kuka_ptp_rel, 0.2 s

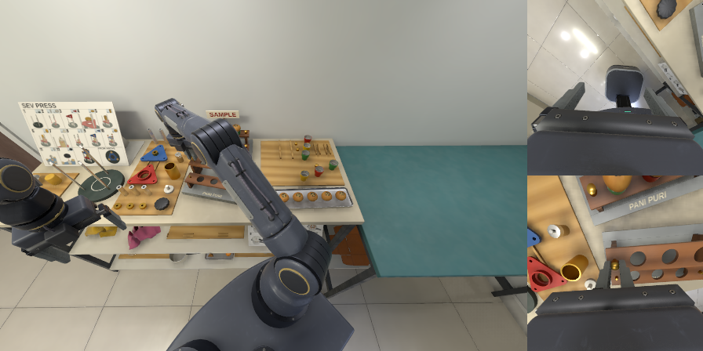R joints -15 61 -27 43 0 78 54, 662 -193 132, 3 -6 -100, -80 -60 1, 15. L joints -22 16 -2 96 -19 76 26, 420 149 250, 0 0 -100, 0 -100 0, 110. Torso joints 538. Base. Head -41 50. Camera 32 -50 688, 48 -42 -77, -66 -75 0

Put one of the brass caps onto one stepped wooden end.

R: PTP_REL {A1 0.10, A2 0.30, A3 0.06, A4 1.11, A5 0.02, A6 -1.42, A7 0.04}
R: GRIP(0.0)
